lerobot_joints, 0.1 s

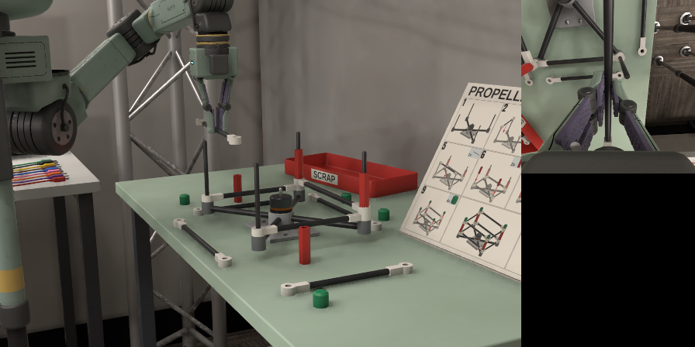R joints -33 114 62 120 -125 -100 12, 506 -202 192, 0 1 -100, -95 30 0, 9. Torso joints 578. Base. Camera -239 -1395 389, 57 80 -21, 81 -58 -3
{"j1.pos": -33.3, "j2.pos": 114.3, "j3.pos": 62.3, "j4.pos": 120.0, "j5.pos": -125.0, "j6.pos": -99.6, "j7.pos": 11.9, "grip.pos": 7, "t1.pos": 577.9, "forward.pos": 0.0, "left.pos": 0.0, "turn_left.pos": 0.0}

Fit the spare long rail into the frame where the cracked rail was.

{"j1.pos": -23.1, "j2.pos": 115.1, "j3.pos": 63.1, "j4.pos": 116.4, "j5.pos": -124.8, "j6.pos": -100.2, "j7.pos": 3.0, "grip.pos": 0, "t1.pos": 577.9, "forward.pos": 0.0, "left.pos": 0.0, "turn_left.pos": 0.0}
